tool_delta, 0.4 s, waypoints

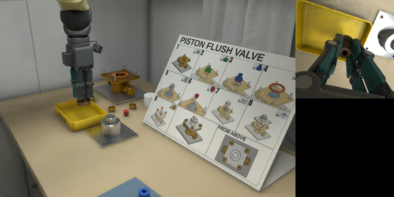R -202 334 865, 0 100 0, 57 0 -82, 18. Camera 437, 0 38 92, 100 0 0

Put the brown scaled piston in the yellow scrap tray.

R497500546500500500491
